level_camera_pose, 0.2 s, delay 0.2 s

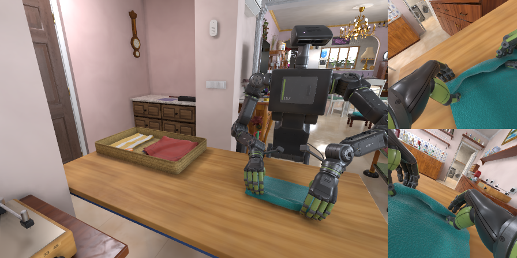R 259 470 648, -1 84 -54, -43 -49 -76, 14, tips 15 33 124, 21 63 125, 4 62 125, -12 57 122, -27 59 109. L 388 474 557, -22 97 14, 57 1 82, 46, tips 15 -16 124, 21 -77 125, 4 -77 125, -12 -78 122, -28 -80 109. Base. Camera 1295, 0 31 95, 100 1 0
R565618412499584446457451424014t500500500i500500500m500500500r500500500l500500500 L597618389478597514557501582046t500500500i500500500m500500500r500500500l500500500 B500500500

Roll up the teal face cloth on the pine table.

R565617412499584446457451424014m499501500l500501500 L596618389477597511558505582032t500494500i500507500m500509500r500508500l501508500
